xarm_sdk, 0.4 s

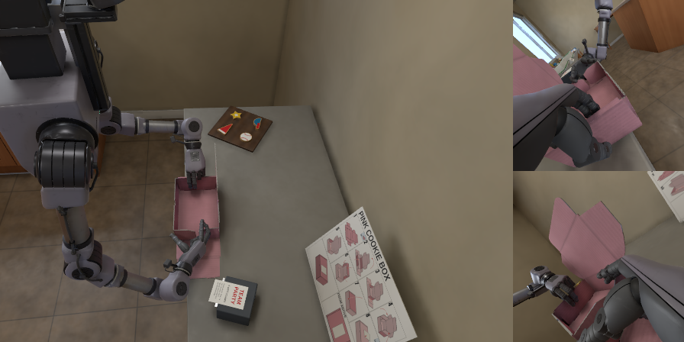R 288 -102 75, -15 98 -14, 97 17 15, 96, tips 15 -12 123, 26 105 125, 5 106 125, -11 40 66, -27 38 60. L 335 141 50, 1 -16 -99, 10 98 -15, 40, tips 15 -22 124, 23 -77 125, 5 -76 125, -11 -41 62, -27 -38 56. Base. Camera 266 -819 1252, 22 61 -76, 97 -24 8
right.set_servo_cartesian([288.3, -102.1, 74.8, 131.6, -78.1, 147.5])
right.set_gripper_position(850)
right.move_thumb(15.4, -12.2, 123.0)
right.move_index(25.8, 104.5, 124.8)
right.move_middle(5.0, 105.7, 125.3)
right.move_ring(-11.3, 40.1, 66.2)
right.move_little(-27.1, 37.7, 59.8)
left.set_servo_cartesian([334.7, 141.2, 50.2, -171.2, 1.5, 174.2])
left.set_gripper_position(350)
left.move_thumb(14.6, -22.1, 123.9)
left.move_index(23.2, -77.4, 125.1)
left.move_middle(5.0, -75.8, 124.8)
left.move_ring(-11.5, -41.0, 62.1)
left.move_little(-27.2, -38.2, 55.9)
base.move(0.0, 0.0, 0.0)

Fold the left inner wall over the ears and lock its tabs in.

right.set_servo_cartesian([287.5, -102.6, 74.3, 132.4, -78.3, 146.7])
right.move_thumb(15.2, -12.2, 123.1)
right.move_index(26.3, 105.4, 124.7)
right.move_middle(5.0, 104.2, 125.6)
right.move_ring(-11.3, 40.1, 67.0)
right.move_little(-27.1, 37.7, 60.1)
left.set_servo_cartesian([332.7, 139.5, 57.4, -174.0, 0.2, 174.4])
left.set_gripper_position(353)
left.move_thumb(15.4, -20.4, 124.4)
left.move_index(23.3, -76.4, 125.3)
left.move_middle(5.0, -74.0, 125.3)
left.move_ring(-11.4, -39.6, 66.3)
left.move_little(-27.2, -37.2, 58.9)
